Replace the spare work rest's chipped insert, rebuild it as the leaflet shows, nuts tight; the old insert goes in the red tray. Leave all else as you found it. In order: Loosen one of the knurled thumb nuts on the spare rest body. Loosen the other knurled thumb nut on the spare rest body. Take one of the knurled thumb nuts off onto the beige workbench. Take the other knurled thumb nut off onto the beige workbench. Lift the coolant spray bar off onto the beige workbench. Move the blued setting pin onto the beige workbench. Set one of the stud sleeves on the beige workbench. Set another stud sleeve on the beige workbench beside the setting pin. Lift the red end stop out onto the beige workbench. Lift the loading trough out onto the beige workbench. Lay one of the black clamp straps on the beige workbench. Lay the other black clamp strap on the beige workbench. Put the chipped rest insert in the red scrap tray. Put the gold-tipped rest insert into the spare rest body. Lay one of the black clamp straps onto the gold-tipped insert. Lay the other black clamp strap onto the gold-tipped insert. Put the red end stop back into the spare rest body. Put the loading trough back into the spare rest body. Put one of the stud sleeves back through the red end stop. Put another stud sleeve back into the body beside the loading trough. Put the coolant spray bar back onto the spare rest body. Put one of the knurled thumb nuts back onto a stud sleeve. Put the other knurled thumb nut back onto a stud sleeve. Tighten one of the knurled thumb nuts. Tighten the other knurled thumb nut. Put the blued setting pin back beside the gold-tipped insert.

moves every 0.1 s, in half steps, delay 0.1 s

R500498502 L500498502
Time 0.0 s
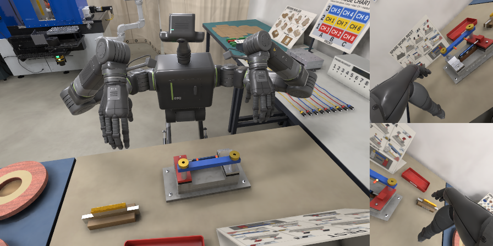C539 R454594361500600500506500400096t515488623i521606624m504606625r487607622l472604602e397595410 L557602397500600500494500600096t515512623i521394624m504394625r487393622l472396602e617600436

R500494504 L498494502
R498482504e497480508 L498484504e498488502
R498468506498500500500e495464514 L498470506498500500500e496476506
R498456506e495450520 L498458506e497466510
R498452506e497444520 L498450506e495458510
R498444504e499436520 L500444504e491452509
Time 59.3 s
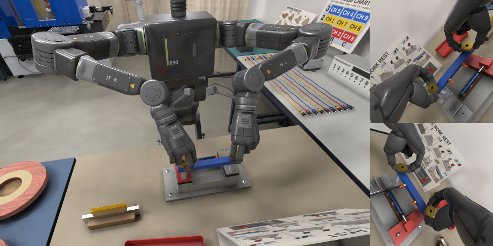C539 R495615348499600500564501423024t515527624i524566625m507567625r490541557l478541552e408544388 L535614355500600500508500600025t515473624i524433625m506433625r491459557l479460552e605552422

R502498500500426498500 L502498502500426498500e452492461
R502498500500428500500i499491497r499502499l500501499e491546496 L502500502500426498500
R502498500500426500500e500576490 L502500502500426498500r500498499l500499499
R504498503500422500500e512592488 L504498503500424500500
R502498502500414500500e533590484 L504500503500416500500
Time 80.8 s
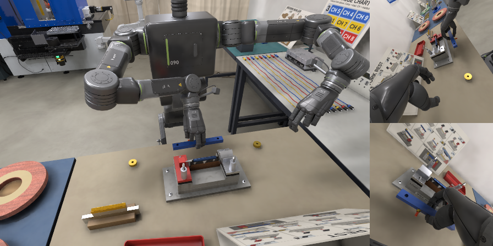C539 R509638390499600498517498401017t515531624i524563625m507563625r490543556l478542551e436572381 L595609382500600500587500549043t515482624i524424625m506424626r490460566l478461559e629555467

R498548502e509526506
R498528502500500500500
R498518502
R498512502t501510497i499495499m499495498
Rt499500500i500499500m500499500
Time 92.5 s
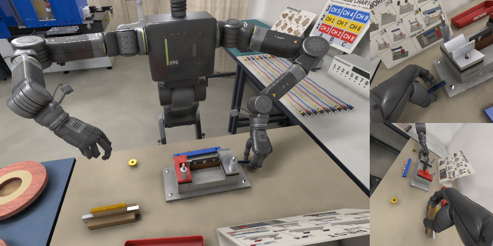C539 R430609353501600501598499483035t515522624i524571625m506572625r490540566l479539560e368555421 L557651377479598496482500598022t515472624i524435626m506435625r490460561l479460555e621571445

Lr500500502l500501504
Lr500500502
Lr500500502
Lr500500502
R508498501t500502500m500499500 L502492502
R522498500t500508499i500497500m500496499r500500499l500501499 L502478502r500500501
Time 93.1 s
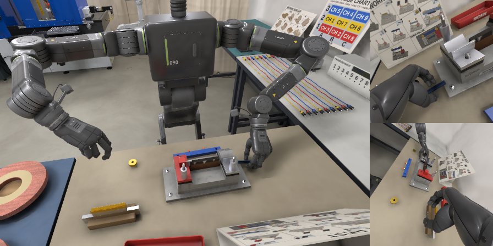C539 R430609353501600500598499483035t515522624i524571625m506572625r490540566l479539560e368555421 L557651377479598496482500598022t515472624i524434626m506435625r490460565l478461560e621571445

R551498499t500503500i500499500m500499500r499500500l501500500 L502452502
R584498497t500508498i500496499m500496499r500500499l500500499 L502420500e508460512
R609498495t500497500i500501500m500501500r500500501l500500501 L498396498500506498500e512444514
R623498493t500496501m500501501e554476436 L493384493500516498500e504436511
R627498494e563474434 L479386480501534494500t500505500i500495499m500495500
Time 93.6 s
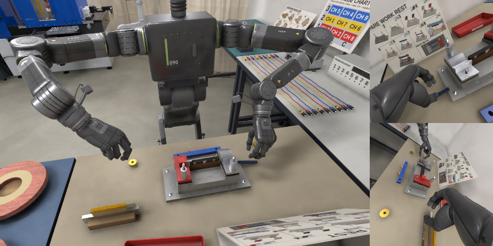C539 R448609352500600501599500483027t515527623i524569625m506569624r490540566l478539559e373553413 L557633377480598496484500599022t515472624i524434626m506435625r490460566l478461560e623564448

R629496492e571476433 L464392465499556492500
R627498492e576480436 L451410455498574487500i500496500
R623498493 L448432450496582487500
R617500494 L444448449494584487500
R605504494 L446460450494584489500
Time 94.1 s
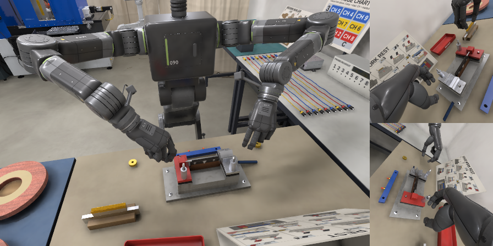C539 R480609349500600501599500483032t515523625i524570625m507570626r490540566l478539560e392547396 L547611367490599504539500592032t515476624i524429625m506430625r490460566l478461560e619548442

R584512497e567496465 L447474454492582490500
R551522499 L452502459489576492500
R520524502 L461526471491560494500
R504514503 L476536486494534497500
R499502504 L489528496496514499500
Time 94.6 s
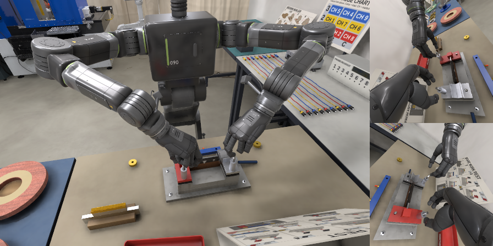C539 R495614348500600501598500483032t515523625i524570625m507570626r490540566l478539560e406547388 L536611356499600501585500552032t515476624i524429625m506430625r490460566l478461560e608552426

L498514502
hold
hold
hold
hold
hold
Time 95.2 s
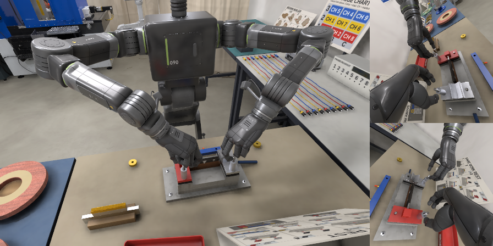C539 R495614348501600500598500483032t515523625i524570625m507570626r490540566l478539560e406548388 L535614355499600500587501550032t515476624i524429625m506430625r490460566l478461560e607555424

hold
R497498504
hold
L498498502
hold
hold
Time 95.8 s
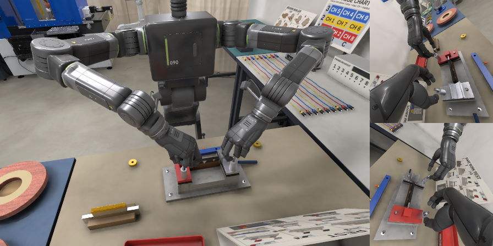C539 R495614348501600500598499483032t515523625i524570625m507570626r490540566l478539560e406548388 L535614355499600500587501550032t515476624i524429625m506430625r490460566l478461560e607555424

R500508502 L500510502500500498500
R500520502498502502500 L500522502
R500530500 L500532502
R500532502 L500534502
R500534502 L500532502
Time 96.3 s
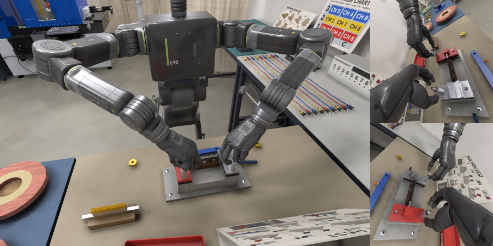C539 R495619348500600500598500482032t515523625i524570625m507570626r490540566l478539560e406549388 L535619355500600500587500550032t515476624i524429625m506430625r490460566l478461560e606557424

R498532502 L500530502
R500526502 L500526502500500500500
R500522502e509508495 L499524504
R500512502 Le495500495
L500504502
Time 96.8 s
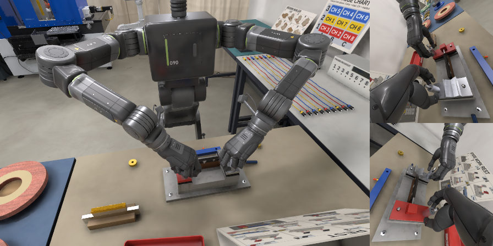C539 R495626348500600500598500482032t515523625i524570625m507570626r490540566l478539560e407553387 L535626355500600500587500550032t515476624i524429625m506430625r490460566l478461560e606561423

R500496502
Rt500504500i500498501m500496500 Lt500498500i500503500m500502500
Rt500510500i500492501m500491500 Lt500492500i500509500m500508500
Rt500506500i500489500m500494500 Lt500496500i500504500m500503500
Rt500506499i500492499m500494499 Lt501493499i499503499m500503499r500500499l501500499
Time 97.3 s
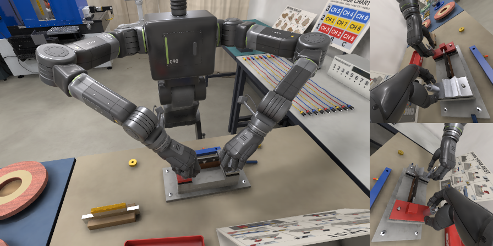C539 R495626348500600500598500482021t515529625i524566626m507564626r490540566l478539560e408552387 L535626355500600500587500550023t515472624i524435626m506435625r490460566l478461560e606560423

Rt500501499i500497499m500498499 Lt500499500i500503500m500502500r500500501l501500500
Rt500507498i499496499m500496499r500500499l501500499 Lt500497500i500504500m500504500
Rt501514496i499493498m499494498r500500497l501500497 Lr500500501
Rt502519494i499491497m499492496 Lt500497500i500503500m500504500
Rr500500497l501500497 Lt500496499i500502499m500502499r500500499
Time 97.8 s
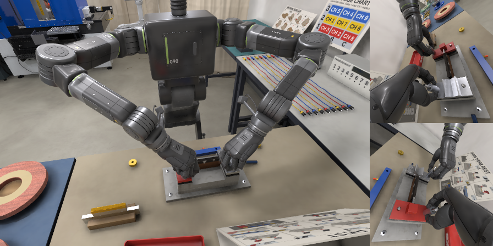C539 R495626348500600500598500482013t515532624i524560625m506560625r490540564l479539558e407552387 L535626355500600500587500550016t515469624i524439625m506438625r490460566l479461560e606560423

Rt502518494i498491497m500492497r500500497l501500497 Lt501488496i499506498m500505498r500500497l500500498
Rt502519494r500500497 Lt502480493i498509497m500508496l500500497
Ri498491497m500492497r500500497l500500498 Lr500500497
Rr500500497l500500498 Lt501487496i499506498m499507497r500500497l501499497
Rt502520493i498490496l500500498 Lr500500497
